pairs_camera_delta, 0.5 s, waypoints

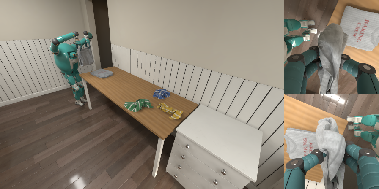R -1003 -709 1899, -5 85 52, -93 -23 29, 6, tips 0 -12 144, 12 11 145, -12 11 145. L -932 -803 2055, -5 86 51, 93 23 -29, 3, tips 0 8 143, 12 -12 146, -12 -11 146. Base. Camera 1666, 5 -85 -52

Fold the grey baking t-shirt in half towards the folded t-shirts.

R: position x=+1 y=+0 z=+0 rotation rx=-0.1 ry=+0.0 rz=+0.1 grip=-6 thumb thumb_x=+0 thumb_y=+17 thumb_z=-9 index index_x=+0 index_y=-13 index_z=-6 middle middle_x=+0 middle_y=-13 middle_z=-6 | L: position x=+1 y=+0 z=+1 grip=-3 thumb thumb_x=+0 thumb_y=-16 thumb_z=-9 index index_x=+0 index_y=+14 index_z=-6 middle middle_x=+0 middle_y=+14 middle_z=-6 | base forward=+57 left=+71 turn_left=-4.1
